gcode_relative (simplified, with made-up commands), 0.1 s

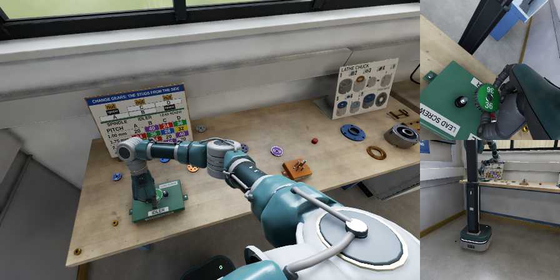R 434 65 939, 0 0 -100, -100 10 0, 29, tips 16 17 107, 16 78 108, 6 45 63, -10 43 56, -22 42 51. Base. Head -25 51. Camera 124 -33 1601, 57 -26 -78, -42 -91 0

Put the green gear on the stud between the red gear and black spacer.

G91 G1 X-0.6 Y1.4 Z-1.9 A-0.4 B0.2 C1.0 S13.6
